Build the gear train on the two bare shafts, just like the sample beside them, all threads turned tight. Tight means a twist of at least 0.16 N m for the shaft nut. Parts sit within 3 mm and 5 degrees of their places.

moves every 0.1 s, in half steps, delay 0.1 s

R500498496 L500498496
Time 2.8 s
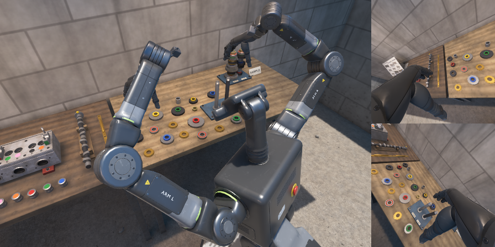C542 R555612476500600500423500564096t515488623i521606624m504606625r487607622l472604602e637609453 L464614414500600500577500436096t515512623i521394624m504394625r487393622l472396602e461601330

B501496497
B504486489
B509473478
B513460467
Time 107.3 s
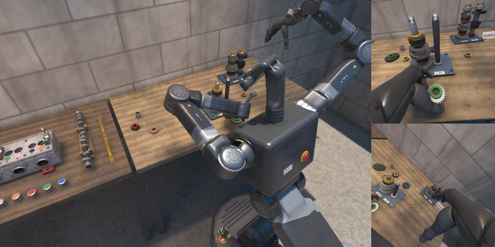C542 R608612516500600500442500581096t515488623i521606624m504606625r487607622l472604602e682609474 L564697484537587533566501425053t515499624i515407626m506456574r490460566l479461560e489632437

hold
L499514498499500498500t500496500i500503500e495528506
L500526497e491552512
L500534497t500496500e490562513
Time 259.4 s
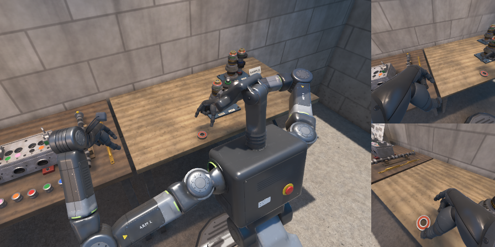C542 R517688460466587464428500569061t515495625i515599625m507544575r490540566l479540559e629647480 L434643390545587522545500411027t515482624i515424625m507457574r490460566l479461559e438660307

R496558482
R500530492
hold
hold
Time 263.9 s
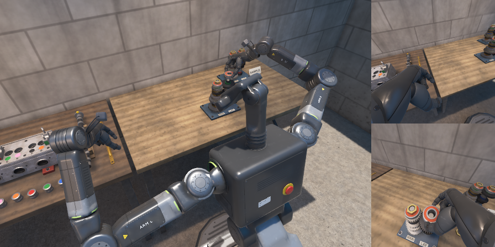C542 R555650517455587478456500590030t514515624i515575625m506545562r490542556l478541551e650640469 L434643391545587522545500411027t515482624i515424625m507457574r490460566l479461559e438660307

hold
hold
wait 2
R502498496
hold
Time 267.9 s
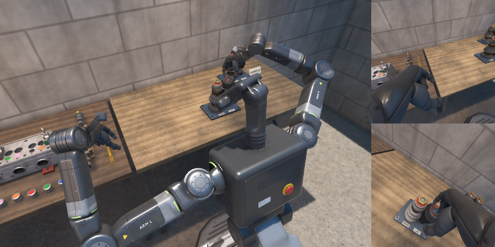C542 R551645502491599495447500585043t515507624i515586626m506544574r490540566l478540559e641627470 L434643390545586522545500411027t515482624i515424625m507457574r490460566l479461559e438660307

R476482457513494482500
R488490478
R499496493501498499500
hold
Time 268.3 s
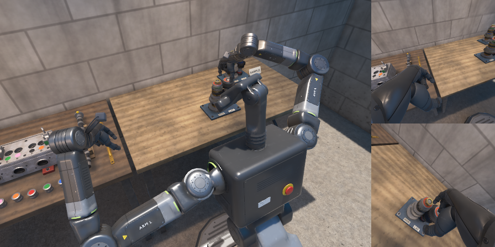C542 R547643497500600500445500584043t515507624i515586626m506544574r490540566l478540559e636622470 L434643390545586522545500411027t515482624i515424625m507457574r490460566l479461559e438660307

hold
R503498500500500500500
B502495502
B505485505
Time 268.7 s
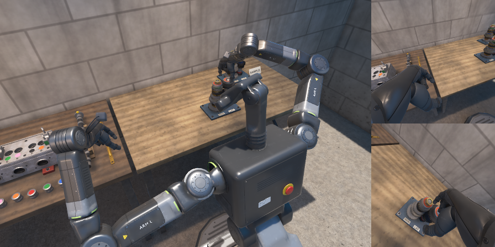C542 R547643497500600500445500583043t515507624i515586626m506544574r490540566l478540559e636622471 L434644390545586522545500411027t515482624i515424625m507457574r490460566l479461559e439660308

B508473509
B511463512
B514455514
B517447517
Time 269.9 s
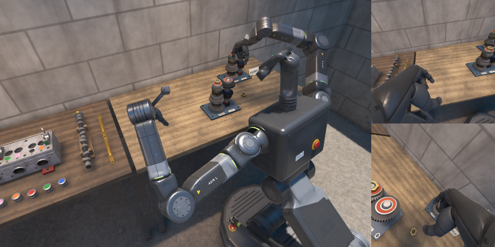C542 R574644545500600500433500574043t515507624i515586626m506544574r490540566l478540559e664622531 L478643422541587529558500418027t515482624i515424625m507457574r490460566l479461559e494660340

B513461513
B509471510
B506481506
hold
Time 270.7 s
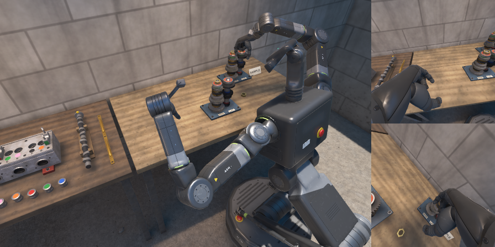C542 R577643554500600500430500572043t515507624i515586626m506544574r490540566l478540559e669622544 L485643428540586530560500420027t515482624i515424625m507457574r490460566l479461559e505660348

hold
hold
hold
hold
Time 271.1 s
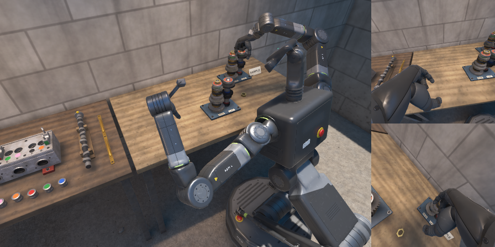C542 R577643554500600500430500572043t515507624i515586626m506544574r490540566l478540559e669622544 L486643429540587530560500420027t515482624i515424625m507457574r490460566l479461559e505660348

R507528493500492500500t500504500i501496500
R515560486500482500500
R521588481500474500500t500504500i500496500
R522596479500472500500t500504500i500496500
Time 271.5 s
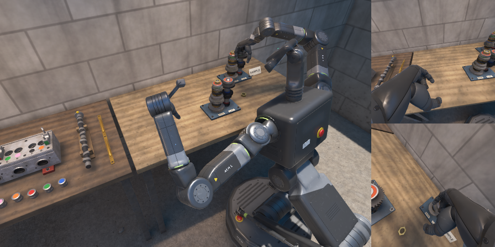C542 R579653552500600500424500565037t515511624i515582626m506544574r490540566l478540559e674628546 L486643429540586530560500420027t515482624i515424625m507457574r490460566l479461559e505660348

R521602477500470500500t500501500i500498500
R520602475498470501500t500508499i500491499m500500499r500500499l501500499e543552503
R521602477498470501500t500499500i500499500m500500501r500501500l501499501e540548500
R521602477500470500500t500507499i500494499m500500499r500500499l501500500
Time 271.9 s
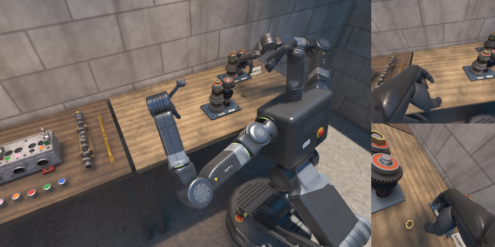C542 R582673548500600500413500549029t515516624i515576625m506544574r490540566l479539559e682638547 L486643429540586530560500420027t515482624i515424625m507457574r490460566l479461559e505660348

R519602478500472500500t500498500i500504500m500500501r500500501l500500501
R518602481500476500500
R513590487498484501500
R509570492
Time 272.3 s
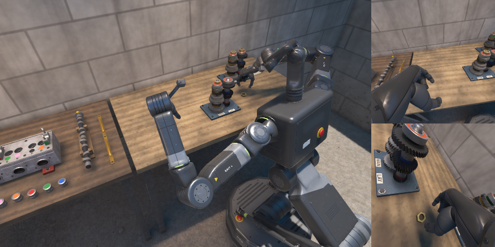C542 R585692544500600500406500534032t515515624i515579625m506544574r490540566l479539560e687647546 L486643429540586530560500420027t515482624i515424625m507457574r490460566l479461559e505660348

R504540495501496502500
hold
hold
R503498501
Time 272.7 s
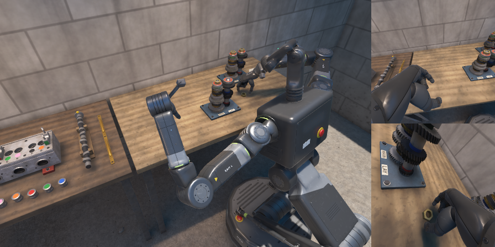C542 R586698544500600501405500532033t515514624i515579625m506544574r490540566l479539560e687650546 L486643429540586530560500420027t515482624i515424625m507457574r490460566l479461559e505660348

hold
R501506502500496500500t500505500i500495500
R501516502499488498500
R501524502499486498500t500501500i500499500
R503526501498490501500t500506500i500495500m500500499r500500499l500500499e502504499
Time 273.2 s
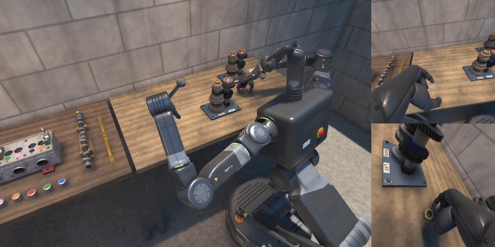C542 R586701544501600500404500527027t515518624i515576625m506544574r490540566l479539560e687651546 L486643429540586530560500420027t515482624i515424625m507457574r490460566l479461559e505660348

R503520501t500501500i500499500m500499500l500499500
R503508501501498502500t500504500i500495500m500500499l500500499
Rt500499500i500501500m500500501l501500500
hold
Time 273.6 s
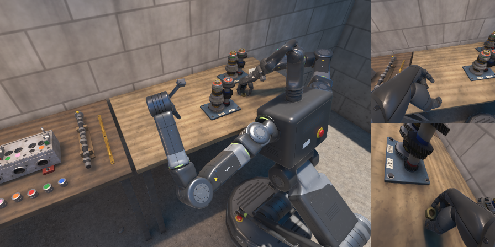C542 R586703544500600500403500524023t515520624i515573625m506543574r490540566l479539559e688651546 L486643429540586530560500420027t515482624i515424625m507457574r490460566l479461559e505660348

Rr500500501
Rt500502500i500497500
Rt500504500i500496500
Rt500504500i500496500
Rt500504500i500496500
Rt500503500i500496500
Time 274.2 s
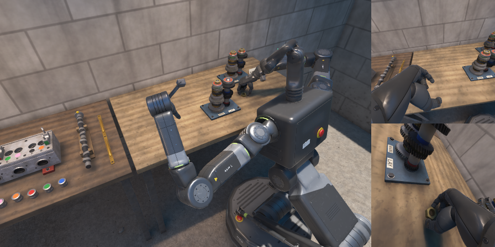C542 R586703544500600500403500524017t515524624i515569625m506543575r490540566l479539559e688651546 L486643429540586530560500420027t515482624i515424625m507457574r490460566l479461559e505660348

Rt500503500i500496500
Rt500504500i500495500
Rt500502499i500497499m500500499
Rt501510497i501490497m500500497r500500498l500500499
Rt501518495i502482494r500500497l500500497
Rt502521494i503481494m500500497
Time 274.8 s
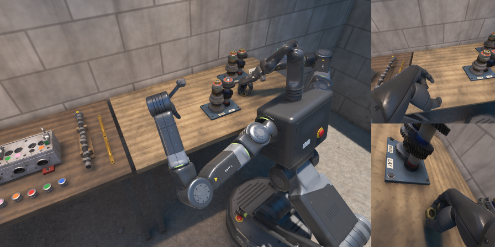C542 R586703544500600500403500524014t515526624i515566625m506544573r490540565l479539559e688651546 L486643429540586530560500420027t515482624i515424625m507457574r490460566l479461559e505660348

R502492499i503481494m500500497r500500497l501500497
R502480499i503480494m500500497r500500497
R498454497500498500500m500500497r500500497l501500498
R492428495500494500500m500500497r500500497l500500498
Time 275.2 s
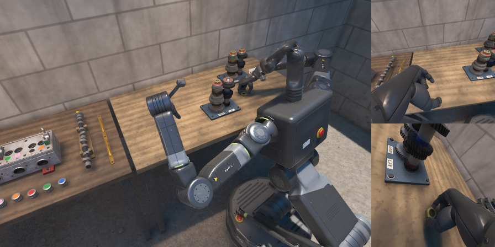C542 R586701544500600500403500524013t515527624i515566625m506544569r490540562l480539555e688650546 L486643429540586530560500420027t515482624i515424625m507457574r490460566l479461559e505660348

R481408489500486500500
R471400481500480500500m500500497r500501497l500500498
R462396475500476500500e452456510
R458396472500476500500m500500497l500501498e446450509
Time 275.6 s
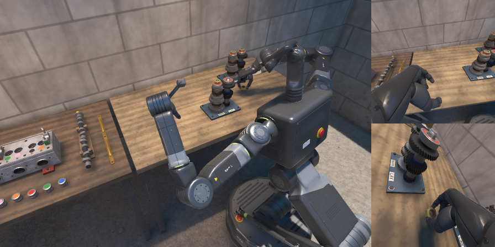C542 R581684541500600500401500515013t515527624i515566625m506544566r491540558l479539553e682643548 L486643429540587530560500420027t515482624i515424625m507457574r490460566l479461559e505660348

R455398472500476500500m500501498r499501499e438450504
R454402470500480500500e437450503
R451406465500484500500
R448410460500490500500m500501499r500501499l500501499
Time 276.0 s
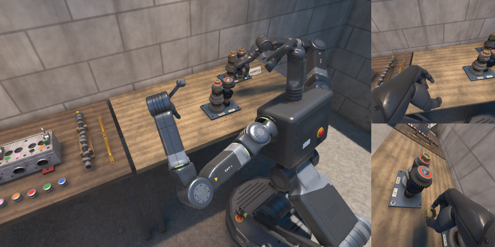C542 R572665536500600500400500500014t515527624i515566625m507545563r490541557l479540551e670634549 L486643429540586530560500420027t515482624i515424625m507457574r490460566l479461559e505660348

R439420451
R434434447
R440458448498502501500e430456484
R451478458498504501500
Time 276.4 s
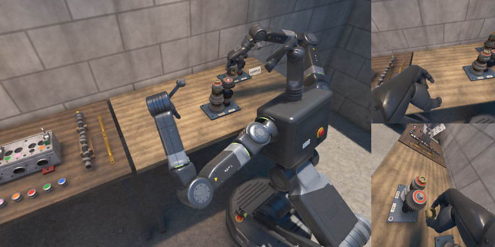C542 R559651527501600500400501497014t515527624i515566625m506545562r490542556l478541551e655624547 L485643429540586530560500420027t515482624i515424625m507457574r490460566l479461559e505660348

R475492476
R492496491501502502500
hold
hold
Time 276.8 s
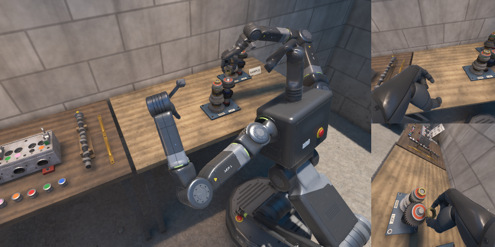C542 R554650523500600500400500499014t515527624i515566625m506546562r490542556l478541551e651622546 L486643429540587530560500420027t515482624i515424625m507457574r490460566l479461559e505660348

hold
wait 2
R504498502
hold
hold
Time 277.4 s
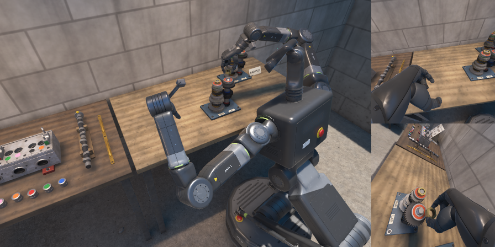C542 R554650523500600500400500499014t515527624i515566625m506546562r490542556l478541551e651622546 L486643429540586530560500420027t515482624i515424625m507457574r490460566l479461559e505660348

hold
R502500482
R503502465
R504508462
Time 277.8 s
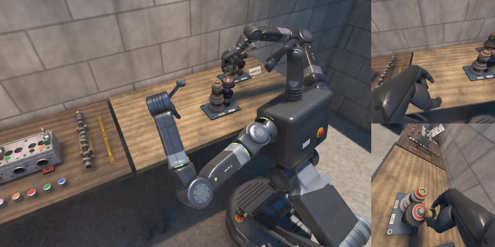C542 R554650520500600500400500499014t515527624i515566625m506546562r490542556l478541551e651622546 L486643429540586530560500420027t515482624i515424625m507457574r490460566l479461559e505660348

R503514472
R503522486
R502524496
R503516501500506500500
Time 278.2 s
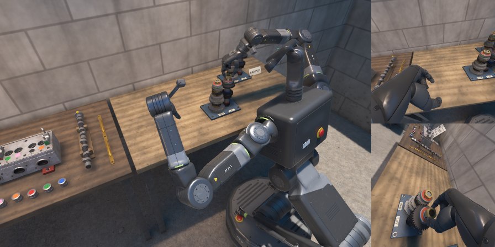C542 R554654517500600500400500499014t515527624i515566625m506546562r490542556l478541551e650622546 L486643429540586530560500420027t515482624i515424625m507457574r490460566l479461559e505660348

R503506501500516500500
R503500498500544500500
R503500498500572500500e493442467
R503500498500592500500
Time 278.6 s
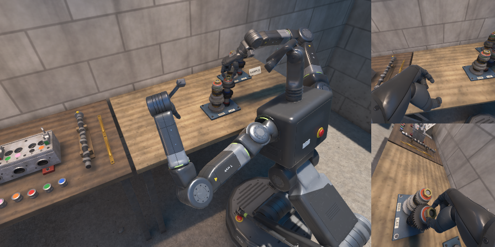C542 R554655517500600500403500524014t514527624i515566625m506546562r490542556l478541551e650617543 L486643429540587530560500420027t515482624i515424625m507457574r490460566l479461559e505660348

R504500499500592500500
R504500499500564500500
R504500499500530500500
hold
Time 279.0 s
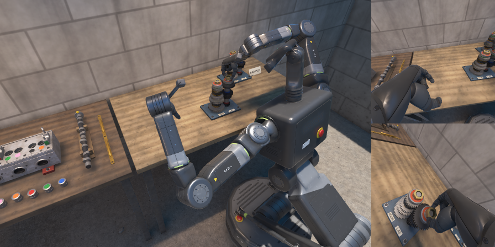C542 R554655517500600500422500563014t514527624i515566625m506546562r490542556l478541551e646608537 L485643429540586530560500420027t515482624i515424625m507457574r490460566l479461559e505660348

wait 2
Rt501510498i501490498
Rt499500500i500499500
Rt500499500i500501500
Rt500498500i500501500
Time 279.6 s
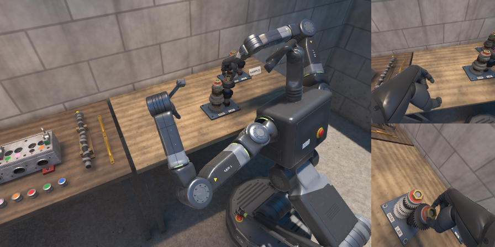C542 R554655517500600500423500563016t514526624i515568626m506546562r490542556l478541551e645608537 L486643429540586530560500420027t515482624i515424625m507457574r490460566l479461559e505660348

Rt500498500i500501500
Rt500497500i500502500
Rt500492500i500509499m500499504r500499504l500500503
Rt501486500i501514499m500499506l500499503
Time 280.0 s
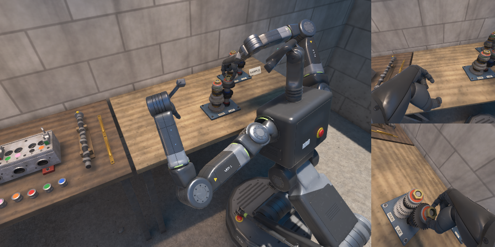C542 R554655517500600500423500563022t514522624i515572625m506545563r490542557l478541551e645608537 L486643429540586530560500420027t515482624i515424625m507457574r490460566l479461559e505660349

Rt501485501i500514500m500500506r500497504l501498506
Rt501490500m500500506r500499505l500499504
Rm500499505l500500503
Rm500499504r500501503l500500502
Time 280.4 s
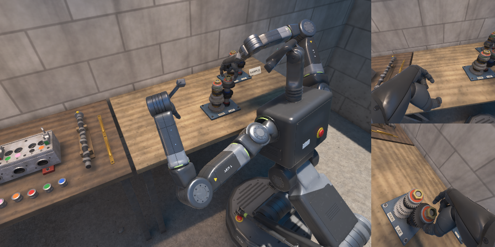C542 R554655517500600500423500563042t515508624i515586625m506544572r490540563l478540557e645608537 L486643429540586530560500420027t515482624i515424625m507457574r490460566l479461559e505660349

Rt500499500r500500502
Rm500500501r500500502l500500502
R507500496506500506500m500500501
R513506491513500516500l501500501
R523510485519500526500
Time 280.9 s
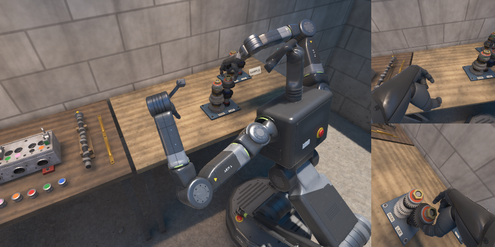C542 R554655516498600502423497563043t515507624i515586626m506544574r490540566l478540559e647608537 L486643429540586530560500420027t515482624i515424625m507457574r490460566l479461559e505660349

R532512479521500529500e533486493
R538508482518500524500
R543504496
R543502500
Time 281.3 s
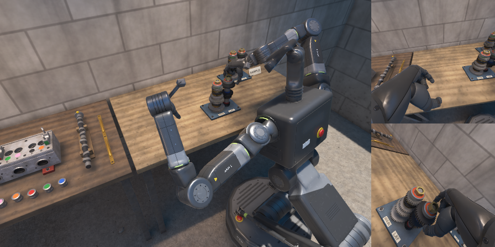C542 R559657514482597515425476561046t515507624i515591625m506544574r490540566l479540559e654606536 L486643429540586530560500420027t515482624i515424625m507457574r490460566l479461559e505660348

R545500492500500500500i500492500
R536498472i501490501
R517498456i502488501
R493498452i503489501
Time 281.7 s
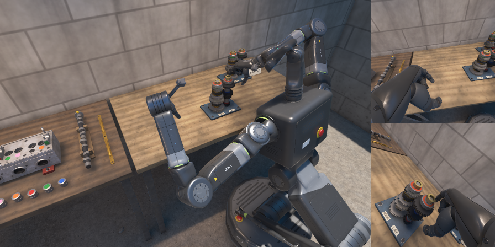C542 R566658512481597515426475562045t515507624i512590625m506544574r490540566l479540559e657606535 L486643430540587530560500420027t515482624i515424625m507457574r490460566l479461559e505660348

R470500462i504493500
R459500484i503500500
R461500509i501503500
R474500529i499505500e489506505 L505496504
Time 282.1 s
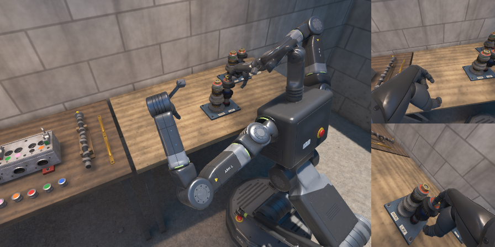C542 R560658506481597515425476561040t515507624i516579625m506544574r490540566l479540559e649604534 L485644428540586530560500420027t515482624i515424625m507457574r490460566l479461559e505660348

R492498543i498507500
R513498542i498506500
R533498536i497506500
R545498518
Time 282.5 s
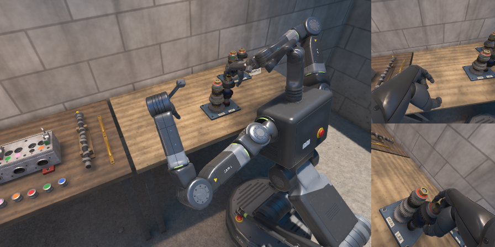C542 R558658513481597515424476561045t515507624i517591625m506544574r490540566l479540559e653607536 L485643429540586530560500420027t515482624i515424625m507457574r490460566l479461559e505659348

R546498494i497495500
R535498470i498491501
R518498455i500490501
R494498454i503489501
